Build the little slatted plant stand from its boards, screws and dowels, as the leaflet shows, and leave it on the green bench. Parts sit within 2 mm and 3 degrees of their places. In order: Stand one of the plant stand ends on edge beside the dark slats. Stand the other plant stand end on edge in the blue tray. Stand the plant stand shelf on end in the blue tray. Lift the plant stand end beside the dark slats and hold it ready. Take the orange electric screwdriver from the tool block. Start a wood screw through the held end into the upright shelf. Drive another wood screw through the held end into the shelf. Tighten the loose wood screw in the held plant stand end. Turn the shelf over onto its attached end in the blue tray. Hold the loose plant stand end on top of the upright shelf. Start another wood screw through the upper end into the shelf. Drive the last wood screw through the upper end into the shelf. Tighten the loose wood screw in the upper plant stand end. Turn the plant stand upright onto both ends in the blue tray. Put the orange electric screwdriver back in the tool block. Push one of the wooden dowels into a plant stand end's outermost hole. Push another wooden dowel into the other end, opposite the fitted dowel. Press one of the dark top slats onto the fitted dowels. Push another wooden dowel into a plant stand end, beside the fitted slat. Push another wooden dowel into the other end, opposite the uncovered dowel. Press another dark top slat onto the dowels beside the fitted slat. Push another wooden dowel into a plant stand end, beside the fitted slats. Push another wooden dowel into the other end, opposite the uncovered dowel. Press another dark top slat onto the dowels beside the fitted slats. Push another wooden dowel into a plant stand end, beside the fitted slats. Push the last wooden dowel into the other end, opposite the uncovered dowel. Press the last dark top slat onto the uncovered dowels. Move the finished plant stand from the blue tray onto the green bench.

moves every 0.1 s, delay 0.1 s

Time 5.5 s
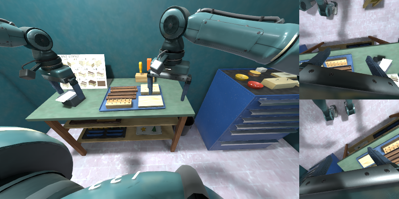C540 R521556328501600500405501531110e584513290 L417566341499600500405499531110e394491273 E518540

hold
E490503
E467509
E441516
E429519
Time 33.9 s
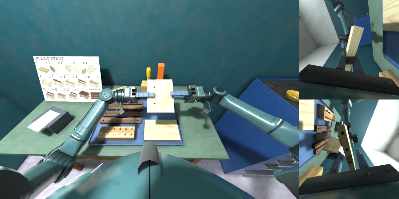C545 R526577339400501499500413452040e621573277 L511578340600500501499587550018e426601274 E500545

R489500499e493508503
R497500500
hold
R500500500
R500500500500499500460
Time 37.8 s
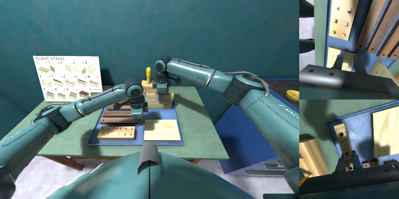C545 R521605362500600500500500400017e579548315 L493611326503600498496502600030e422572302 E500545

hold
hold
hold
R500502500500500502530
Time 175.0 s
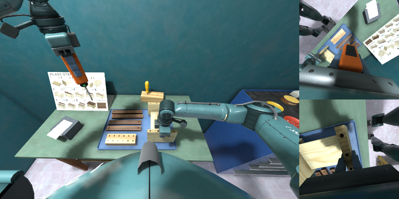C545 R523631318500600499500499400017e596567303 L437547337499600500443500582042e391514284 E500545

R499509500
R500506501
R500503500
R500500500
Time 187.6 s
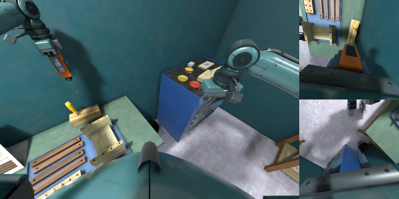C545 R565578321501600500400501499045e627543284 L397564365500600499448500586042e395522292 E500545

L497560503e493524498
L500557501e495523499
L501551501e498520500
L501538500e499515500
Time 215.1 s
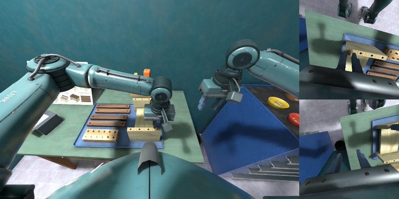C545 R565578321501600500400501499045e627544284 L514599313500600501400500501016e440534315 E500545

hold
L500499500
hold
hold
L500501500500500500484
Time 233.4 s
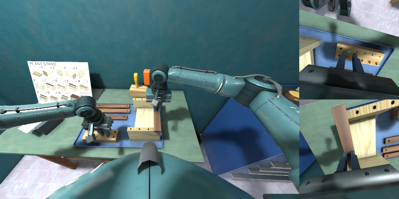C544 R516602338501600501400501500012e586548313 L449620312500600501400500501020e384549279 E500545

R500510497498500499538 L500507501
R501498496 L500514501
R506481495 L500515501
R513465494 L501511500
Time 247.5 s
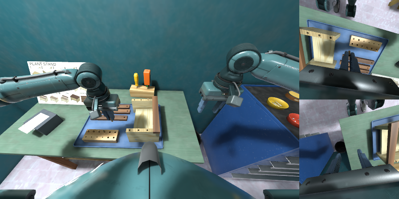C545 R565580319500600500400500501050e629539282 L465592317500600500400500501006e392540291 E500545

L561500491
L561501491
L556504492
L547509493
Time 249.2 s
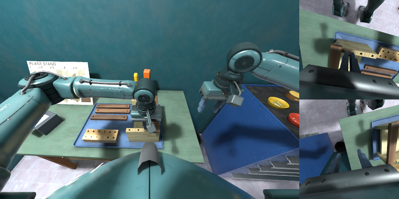C545 R565579319500600500400500501050e629538282 L502602312500600501400500501006e427546312 E500545

L500505500
hold
hold
L500500500
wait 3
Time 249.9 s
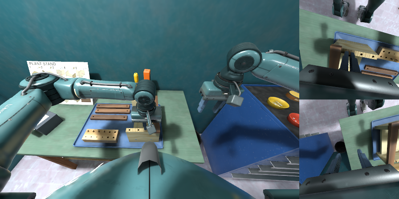C545 R565579319500600500400500501050e629538282 L502603312500600501400500501006e427546312 E500545

L500500500500500500510
hold
hold
hold
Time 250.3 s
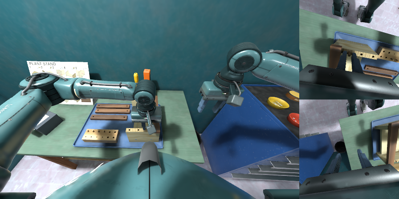C545 R565579319500600500400500501050e629538282 L502603312500600501400500501016e427547312 E500545

L500499500
L500495500
L500492500
L500491500
L500493500
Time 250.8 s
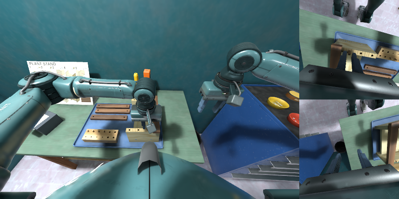C545 R565579319500600500400500501050e629538282 L502600312500600501400500501016e427545312 E500545

L500496500
hold
hold
L500501500500500500484
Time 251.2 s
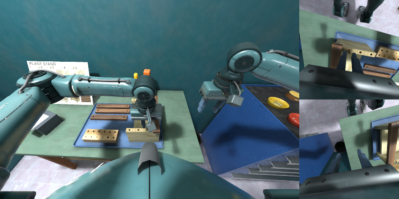C545 R565579319500600500400500501050e629538282 L502599312500600501400500501016e427545312 E500545

hold
L500502499
L500503499
L500505499
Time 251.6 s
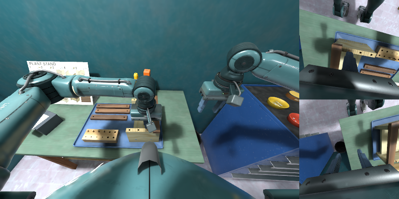C545 R565579319500600500400500501050e629538282 L502599312500600501400500501000e427545312 E500545

L500508499
L500510499
L500513499
L500516499
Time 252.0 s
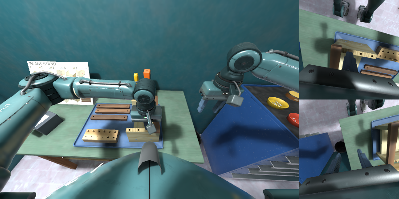C545 R565579319500600500400500501050e629538282 L502601312500600501400500501000e427546312 E500545

L500519498
L500521498
L500522498
L500521498
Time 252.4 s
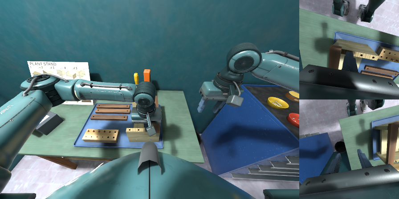C544 R565580319500600500400500501050e629538282 L502604312501600502400501501000e427548312 E500545

hold
hold
L500506498497500500540
L498494498498501500540
L489479503499506500540
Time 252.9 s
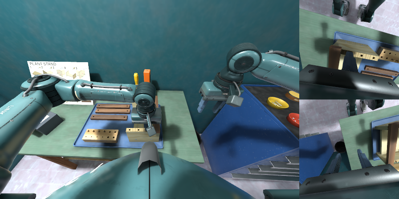C545 R565580319500600500400500501050e629538282 L502604312500600501400500501001e427548312 E500545

L477468509500513500534
L461478517500521500500
L449493523500528501500e454489480
L444500525500532500500
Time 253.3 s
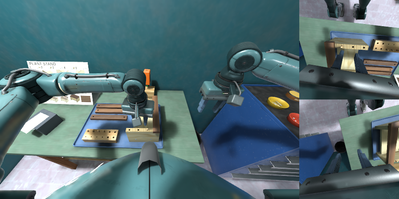C545 R565579319500600500400500501050e629538282 L492595315500600500402500520037e417543309 E500545

L443500525500533500500
L443500525500533501500
L443501525501533501500
L444504525501533501500
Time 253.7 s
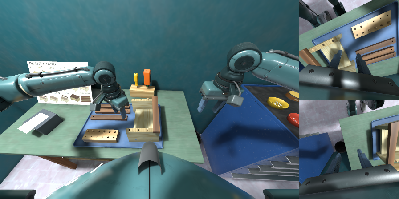C545 R565579319500600500400500501050e629538282 L463594327501600500427501568044e394541293 E500545

L445509525500533501500
L447518523500530501500e483500480
L450527522501526500500
L455534520501521500500
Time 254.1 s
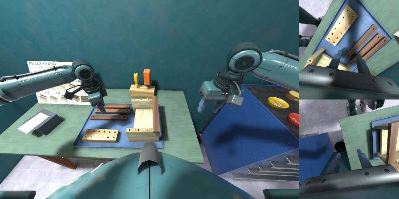C545 R565579319500600500400500501050e629538282 L439600337501600500465501594044e386541284 E500545

L459540518500518501500
L463541517500517501500
L468538514501515500500
L476529510501511500500
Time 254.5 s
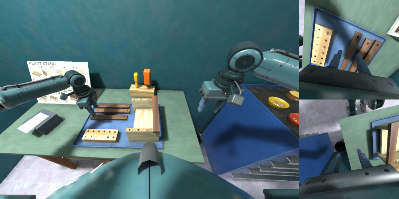C545 R565579319500600500400500501050e629538282 L421616344500600499492501600044e385547281 E500545

L485520507501507500500
L494510504500504500500
hold
L500500500
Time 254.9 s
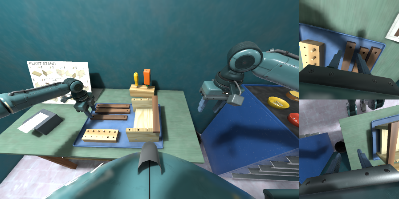C545 R565579319500600500400500501050e629538282 L415624347501600499501501600044e386549282 E500545

hold
L501501500
L506509500
L510517500
L509519500
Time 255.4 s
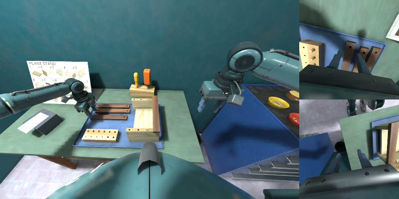C545 R565579319500600500400500501050e629538282 L416625347501600499501501600044e387549282 E500545

L506517500
L502515500e503502502
L500513500
L500507500
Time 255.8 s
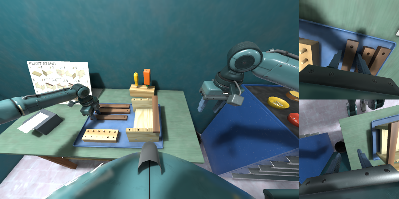C545 R565579319500600500400500501050e629538282 L419634347500600499501501600044e389553285 E500545

hold
hold
L500500500501500500460
L500500500500500500460
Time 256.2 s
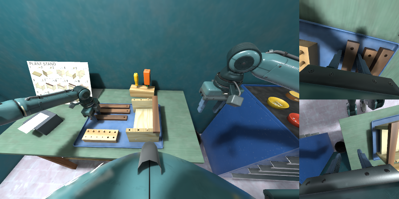C545 R565580319500600500400500501050e629538282 L419635347500600500501500600044e389553285 E500545

L500500500500500500460
L501500500500500500467
L500500500
hold
hold
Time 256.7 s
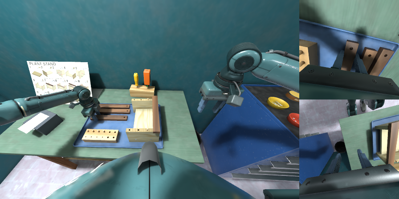C545 R565579319500600500400500501050e629538282 L419635347500600500501500600031e389553285 E500545

R498500500500500503500 L500489500
R496500501500500508500 L500477500
R494501502500500512500 L501467500
R493501502501500515500 L503463498499499499500
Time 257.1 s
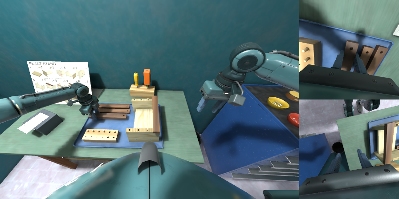C545 R563580319489599500401489501050e631539279 L419627347500600500501500600031e387550283 E500545

R490500502501500518500 L516460493493493494500
R489500502500500521500 L532461484486487487500
R488500503500499523500 L544463479482483483500e504493507
R488500503501500524500 L551465477479480481500e505497507
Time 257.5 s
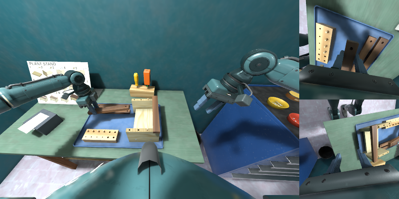C545 R559580320464593500407464501050e634541272 L429612342514598488489514598031e387547283 E500545

R488499503501500524500 L554466476478479480500e504501505
R489498503501500524500 L554467476478480479500e502503502
R489497503501500524500 L555469476478480478500e500506499
R490497504500500524500 L557471476478479478500e498509495
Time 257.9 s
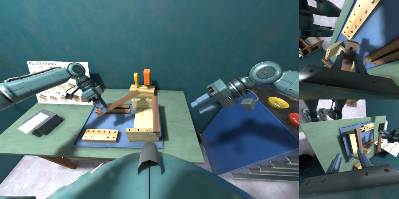C545 R553579321429571501429429500050e638543262 L455595331553578468469553579031e388547285 E500545

R490498503500500524500 L558474477478479479500e498512494
R490497503501500524500 L558478478478480480500e498515493
R491497503501500523500 L558481478479480480500e498517492
R491496503500500523500 L558482478479480480500e499518492
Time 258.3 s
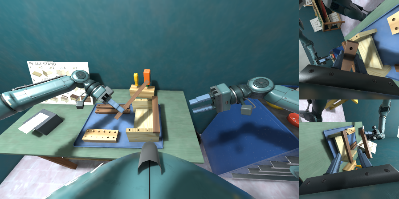C545 R549578323411545500455411500050e638545259 L477587323579552468469580552031e388551283 E500545

R492496503500500522500 L558483479479480480500e501521493
R493497503501501520500 L557484480480480480500e505532491
R494497502501500517500e495522500 L551485483481481481500e510542489
R495497501500500514500e493530498 L544486485483483483500e514544488
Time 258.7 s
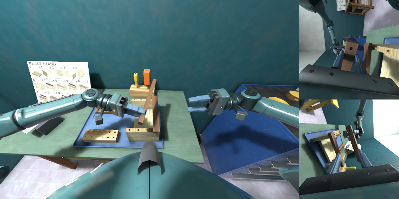C545 R546577324401515501485401500050e637551260 L502580314597518484485597518031e389561280 E500545

R497499501500500511500e494527496 L533489489487487487500e514537489
R499499501500500507500 L522493493492491492500e512527492
R499499500500500504500e497510498 L511497497496495496500
hold
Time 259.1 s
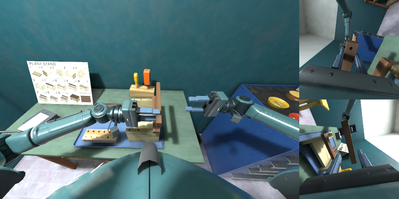C545 R545576324400500501500400500050e635562259 L515576310600500499500600500031e395577276 E500545

hold
hold
hold
R489500498
R477499496e494514503
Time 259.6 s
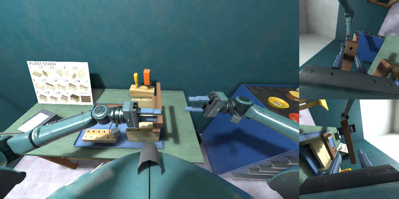C545 R543576324400500501500400500050e634563259 L515576310600500499500600500031e395577276 E500545

R464499493499500500500e488525504
R457499492e483531506
R459499494e481530509
R465499496e483522511
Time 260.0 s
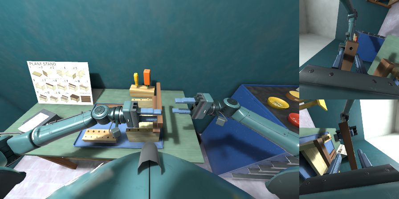C545 R526575321400500501500400501050e627575262 L515576310600500499500600500031e395577276 E500545

R472499498
R479500499
R489500500
hold
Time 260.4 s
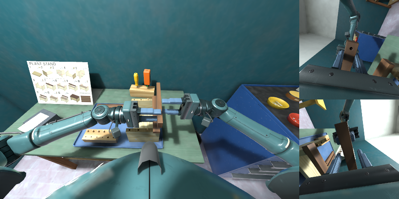C545 R517575320400500501500400501050e624579265 L515576310600500499500600500031e395577276 E500545

hold
hold
R500500500500499500460
R500500500500499500460
R500500500500500500460
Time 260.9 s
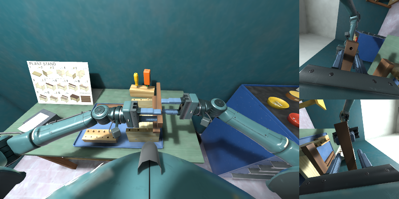C545 R517575320400500501500400501050e623579266 L515576310600500499500600500031e395577276 E500545

hold
hold
hold
R500500500500500500460
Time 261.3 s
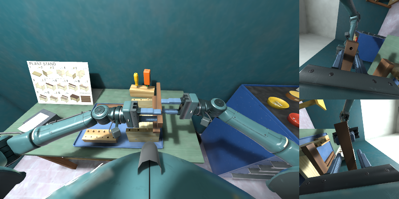C545 R517575320400500501500400501043e623579266 L515576310600500499500600500031e395577276 E500545

R500500500500500500461
hold
hold
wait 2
L500500500499500500515
